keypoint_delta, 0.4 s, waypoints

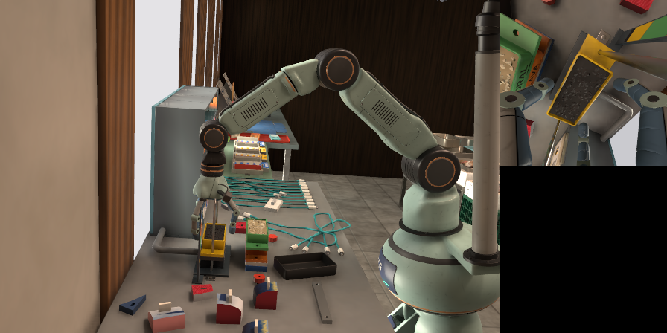R -76 482 1198, 1 100 -1, -100 1 -1, 100, tips 0 -58 147, 50 29 147, -50 29 147. Base. Camera 577, 2 25 97, 100 -7 0

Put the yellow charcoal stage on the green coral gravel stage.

R501521500486501500509499500t500504500i496498500m504498500 B499499500
